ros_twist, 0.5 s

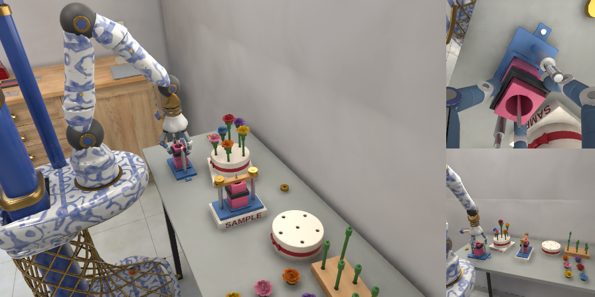R 359 9 90, 2 0 -100, 100 -7 2, 60, tips 0 -34 145, 35 20 146, -34 20 146. Base. Camera 77 -1016 735, 35 77 -53, 90 -44 -5

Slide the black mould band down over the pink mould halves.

twist: {linear: {x: -0.001, y: 0.000, z: -0.025}, angular: {x: 0.00, y: 0.00, z: 0.00}}
gripper: {position: 0.045}
thumb: {thumb_x: 0.000, thumb_y: 0.000, thumb_z: 0.002}
index: {index_x: 0.000, index_y: 0.000, index_z: 0.000}
middle: {middle_x: 0.002, middle_y: 0.002, middle_z: -0.001}
cmd_vel: {linear: {x: 0.000, y: 0.000}, angular: {z: 0.000}}
